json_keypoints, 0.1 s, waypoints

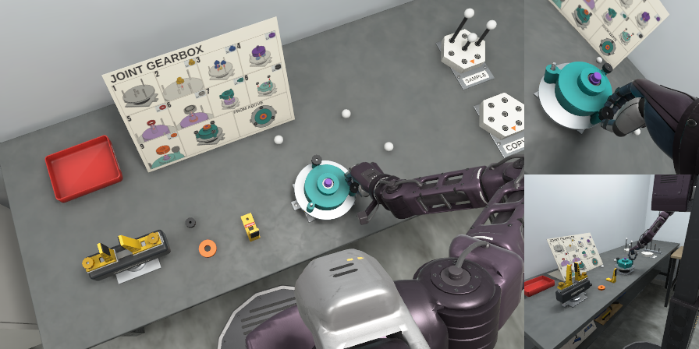R 369 -248 101, 0 0 -100, 98 19 0, 17, tips 11 24 104, 21 54 105, 4 53 105, -8 35 48, -18 34 43. Base. Camera 101 61 1207, 31 -9 -95, -28 -96 0
{"arm": {"points": [368.8, -247.5, 220.5, 350.7, -251.2, 100.5, 386.7, -244.3, 100.5], "thumb": [11.0, 24.2, 103.9], "index": [20.8, 54.4, 104.8], "middle": [4.5, 52.7, 104.6], "ring": [-8.2, 34.6, 47.8], "little": [-18.3, 34.3, 42.8]}, "base": [0.0, 0.0, 0.000]}

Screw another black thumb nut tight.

{"arm": {"points": [369.6, -245.2, 220.8, 358.6, -244.0, 100.8, 380.2, -246.8, 100.8], "thumb": [17.0, 48.3, 93.8], "index": [17.9, 41.8, 100.3], "middle": [4.4, 43.2, 100.1], "ring": [-8.2, 34.7, 47.8], "little": [-18.0, 34.3, 42.7]}, "base": [-0.3, 0.4, -0.001]}
